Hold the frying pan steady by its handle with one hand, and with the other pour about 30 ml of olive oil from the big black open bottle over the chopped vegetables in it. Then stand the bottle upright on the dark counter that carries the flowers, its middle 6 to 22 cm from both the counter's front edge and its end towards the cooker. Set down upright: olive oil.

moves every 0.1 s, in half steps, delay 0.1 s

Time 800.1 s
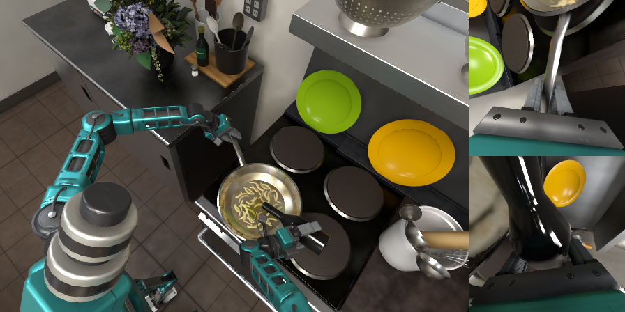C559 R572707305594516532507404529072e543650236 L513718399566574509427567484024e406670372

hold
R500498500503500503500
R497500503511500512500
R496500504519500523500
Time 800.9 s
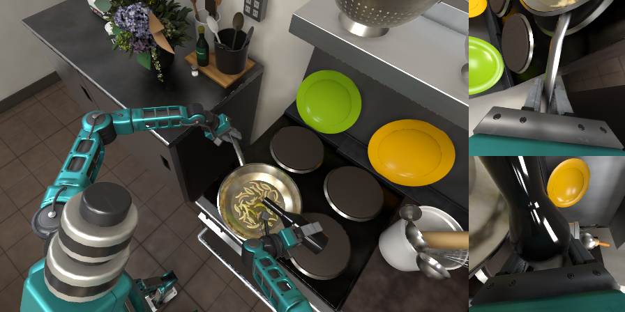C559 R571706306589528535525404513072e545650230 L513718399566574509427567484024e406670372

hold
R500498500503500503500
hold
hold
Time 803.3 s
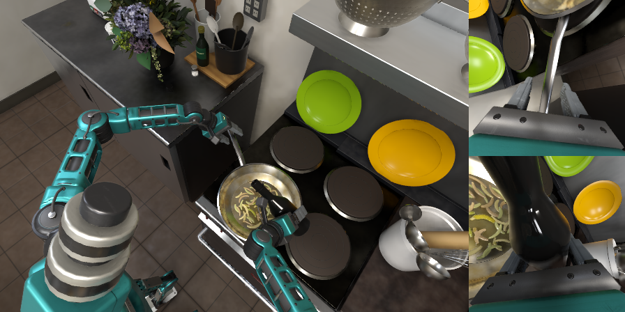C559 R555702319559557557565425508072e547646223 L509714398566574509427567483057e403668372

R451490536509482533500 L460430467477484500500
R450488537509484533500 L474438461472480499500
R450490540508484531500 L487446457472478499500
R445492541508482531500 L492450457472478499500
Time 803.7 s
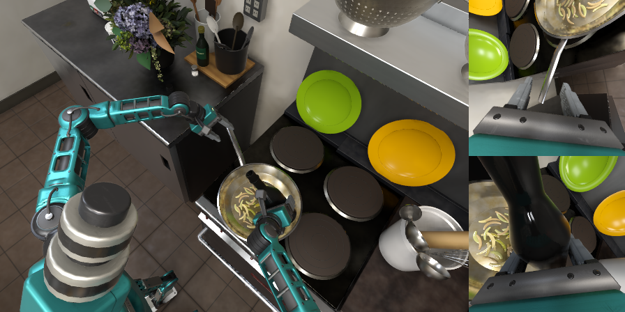C559 R544700327535565568581442513072e547646222 L501699391566575504431563464057e393663372

R443494541509482533500e495504521 L492452457470478498500
R443494544509484533500 L494452459470478498500
R437496547509484530500 L494452459469478499500
R434498550509484530500 L495452457469478499500
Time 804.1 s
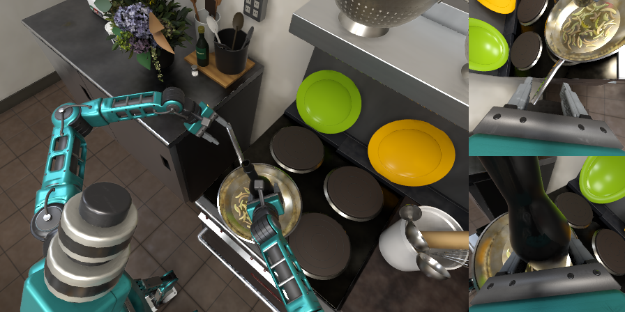C559 R532699337510565575590462521072e546648227 L499689382566575499440553440057e391660371

R431498552509484533500 L494452459470478498500
R427500554509484533500 L494452459470478498500
R425500555508484531500 L495452460470478498500
R430500554509484530500 L494454459472478499500
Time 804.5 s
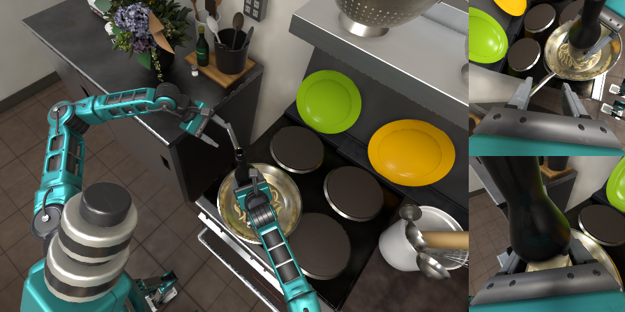C559 R517699349485560579594483530072e544655235 L498678373568573494453537420057e390658371

R444500543508486526500 L494452459472478499500e494478497
R460500528505490517500 L495452457470478498500e497478497
R480498514503496509500 L495450457470478498500e499486499
R493498504 L494452462472478499500
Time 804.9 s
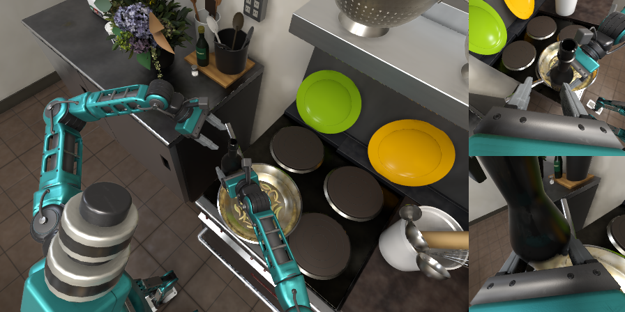C559 R504699359466551579592499540072e540665244 L497667364570571490468518407057e389654370

L496462467477482500500
L498474477483488500500
L499486487490494498500
hold
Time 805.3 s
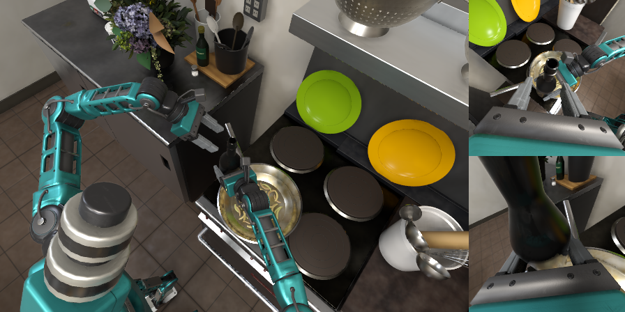C559 R503699359466550579592500540072e540666244 L495659357572569487481501402057e389652370

L500500500500500500500
hold
L503502500
L510510499
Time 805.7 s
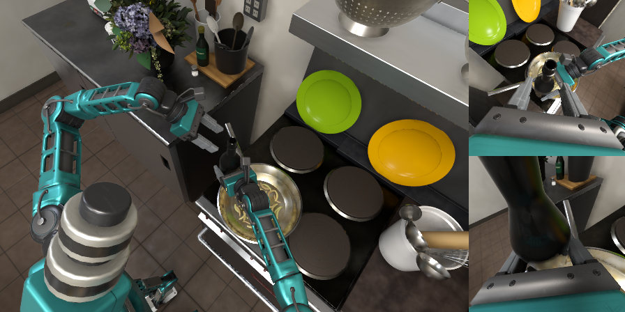C559 R503699359466550579592500540072e540666244 L495658356572568487482500402057e389652370

L520520498
L533530494
L543540492
L545544492
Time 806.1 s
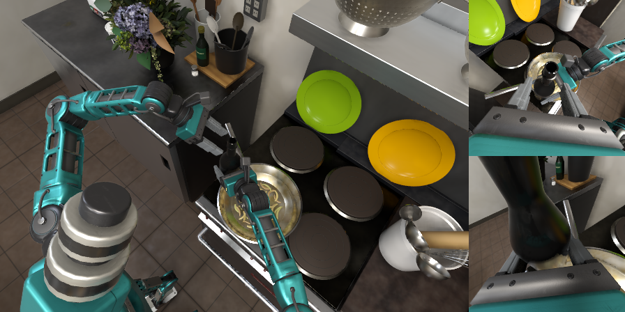C559 R504699359466550579592500540072e540666244 L500663356572568487482500402057e393652371

L543542492500500500486
L535534494
L526524495
L513512496
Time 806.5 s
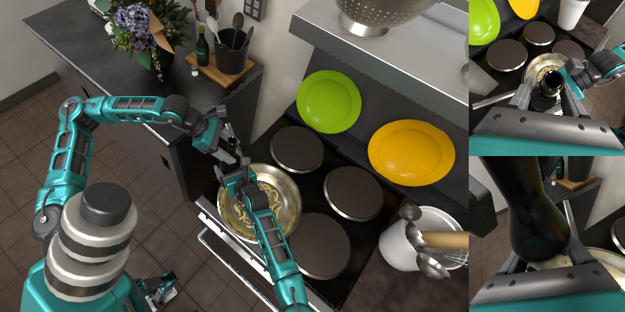C559 R504699359466550579592500540072e540666244 L509671354572568486482500402051e400654372

hold
hold
L499500501500500500460
L499500501500500500460
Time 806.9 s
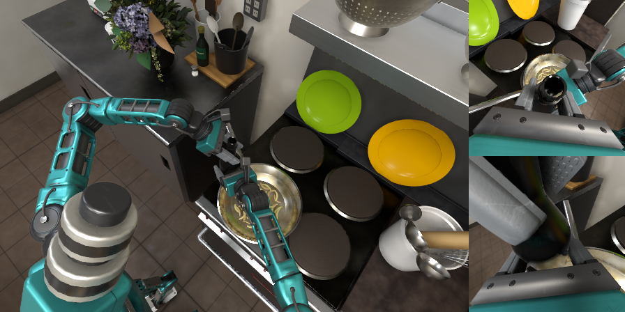C559 R504699359466550579592500540072e540666244 L511673353572568487482500402043e401655372

L500498500500500500466
hold
hold
L500500500
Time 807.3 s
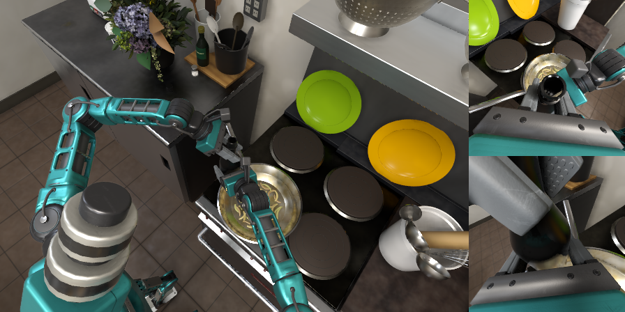C559 R504699359466550579592500540072e540666244 L511673353572568487482500402030e401655372

hold
hold
R500500500500500500522
hold
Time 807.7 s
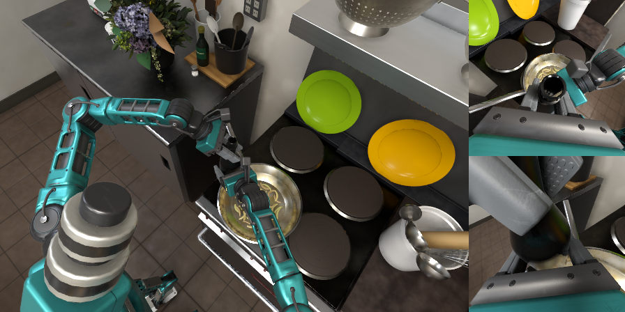C559 R504699359466550579592500540072e540666244 L511673353572568486482500402030e401655372

hold
hold
hold
hold
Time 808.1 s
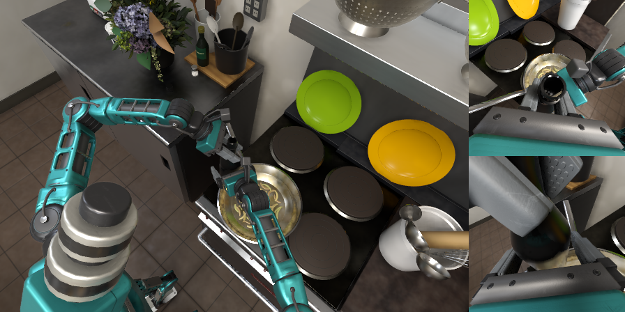C559 R504699359466550579592500540094e540666244 L511673354572568487482500402030e401655372

hold
L500498500
R503496492
R509486478
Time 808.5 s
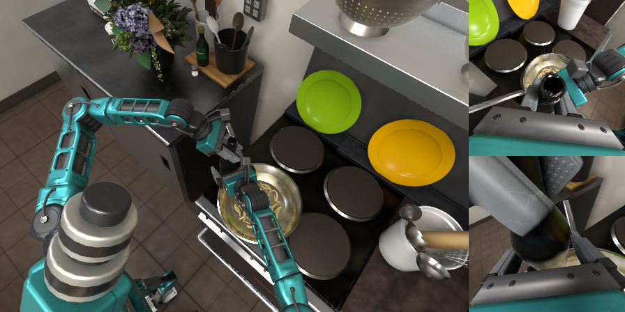C559 R504699359466550579592500540094e540666244 L511673354572568487482500402030e401655372

R518474458 L493500510500496500500
R527462438 L481502527500488500500
R531458428e530476427 L465506547500480500500
R531460423e525476423 L451510567500472500500
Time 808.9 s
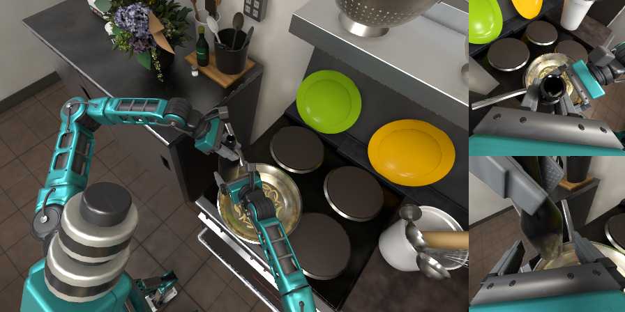C559 R507694350466550580592500539094e544663235 L509673356572568490486500401030e399655372

R530464421500498500500 L441512580500468500500e437508489
R530468421 L438512582500466500500e439504486
R528470431 L440510582500466500500
R521478447 L440514582500466500500
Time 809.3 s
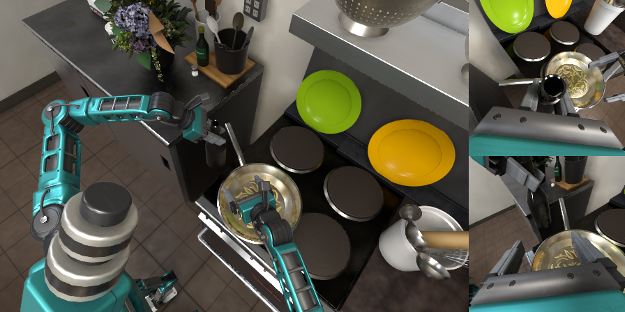C559 R514686333466550580592500540094e549659218 L497676373573568506509500400030e386657370

R513486468 L439514584500466500500
R506494486 L436512584500466500500
L438510582500466500500
L438512582500466500500
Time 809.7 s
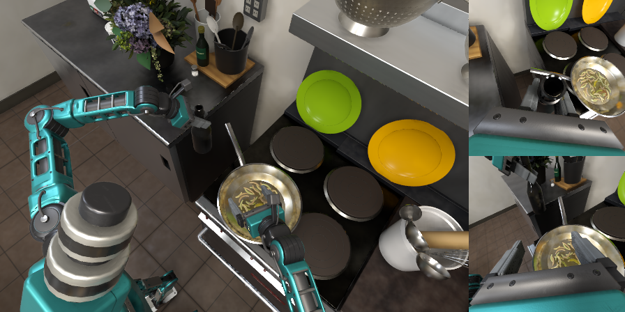C559 R517682325465550579592500540094e550658209 L484679391569568525534500406030e375659366

L436514581500466500500
L436512581500466500500
L438512579500466500500
L436512581500466500500
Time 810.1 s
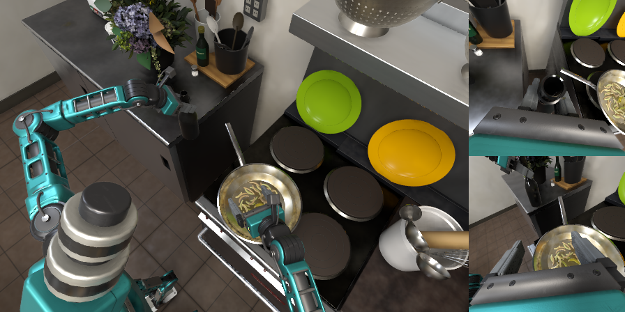C559 R517682325465550579592500540094e550658209 L470682409560568542557500418030e368660363

L436514581500466500500
L435516579500466500500
L438522577501470501500
L442534572500472503500
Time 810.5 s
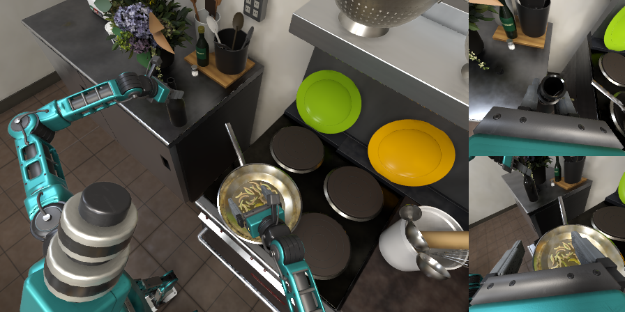C559 R517682325465550579592500540094e550659209 L456686428548568556576499436030e366660362

L451546561500478500500
L462560545500488500500
L477556525500494500500
L490536510
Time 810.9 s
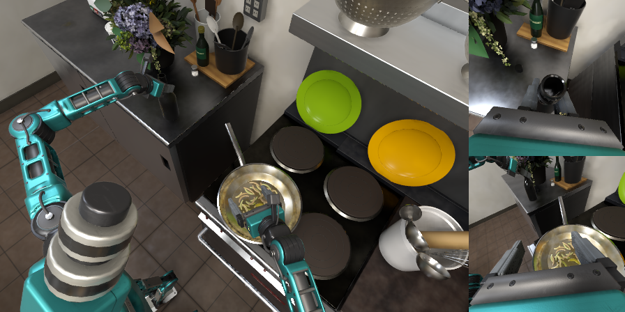C559 R517682325465550579592500540094e550659209 L445696441538568563586500448030e366661362

L499520501
L501512499
L500508497
hold
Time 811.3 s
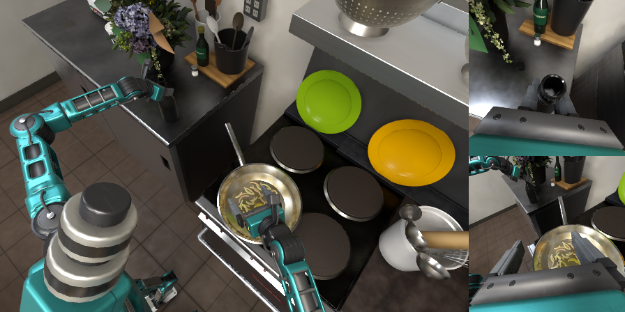C559 R517682325465550579592500540094e550658209 L444701443537568563586500449030e366662362

R499500501
hold
L500508500
L500506500497500500540
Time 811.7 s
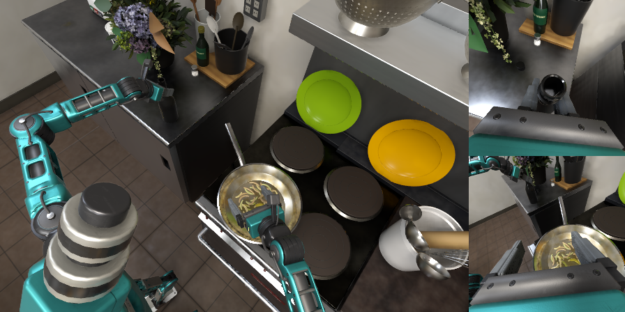C559 R517682325465550579592500540094e550658209 L444701442537568564586500449030e366662362

L500506500499500501540
L500502500500500500540
L501498499500500500540
L497492494500500500540
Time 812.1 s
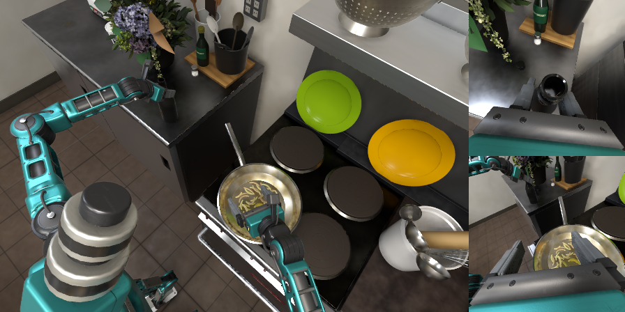C559 R517682325465550579592500540094e550658209 L444702443537568563586500449050e366662362

L492484486500500500534
L484470471
L475456460
L473450454
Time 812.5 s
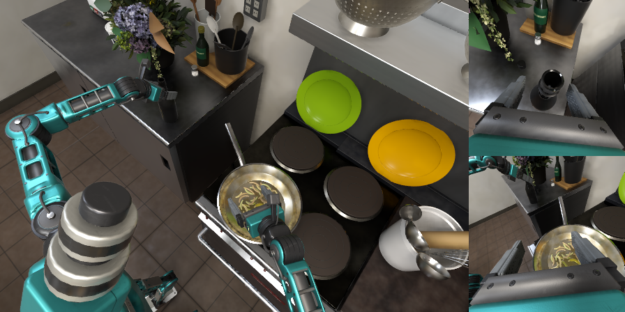C559 R517682325465550579592500540094e550658209 L442698439537568563586500449086e363661360

L474450453
L477456459
L481466469
L488478481
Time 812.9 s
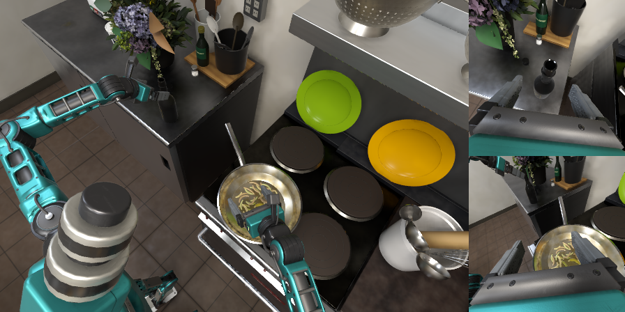C559 R517682325465550579592500540094e550658209 L436687429537568563586500449093e355660354

L496492493
hold
hold
hold
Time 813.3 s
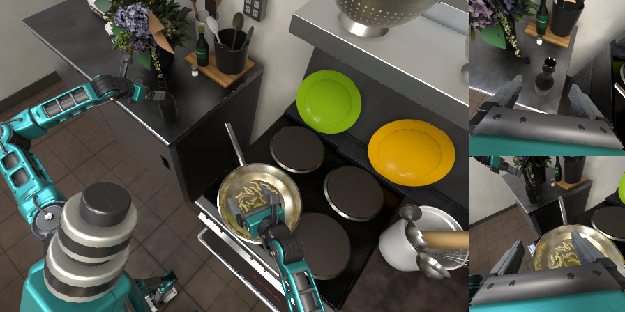C559 R517682325465550579592500540094e550658209 L434685427537568563586500449093e353660352

hold
hold
hold
hold
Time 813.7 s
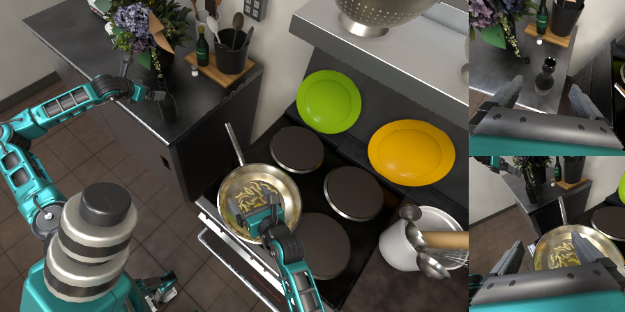C559 R517682325465550579592500540094e550658209 L434685427537568563586500449093e353660352

hold
hold
hold
hold
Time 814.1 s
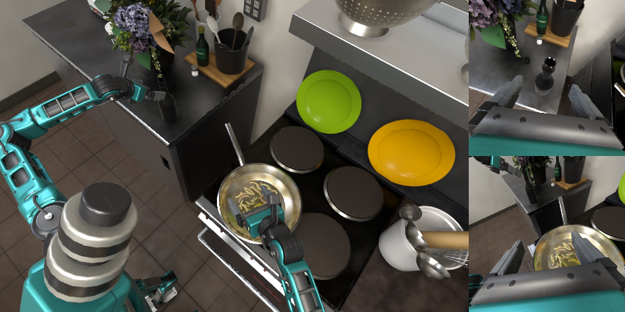C559 R517682325465550579592500540094e550658209 L434685427537568563586500449093e353660352

hold
hold
hold
hold
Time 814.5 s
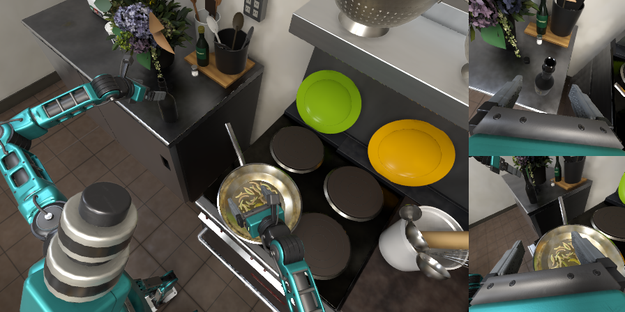C559 R517682325465550579592500540094e550658209 L434685427537568563586500449093e353660352

hold
hold
hold
hold
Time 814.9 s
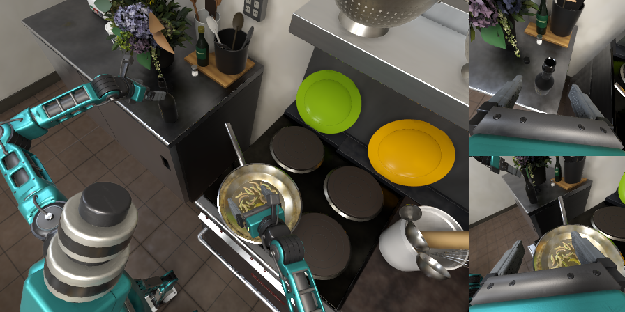C559 R517682325465550579592500540094e550658209 L434685427537568563586500449093e353660352

done
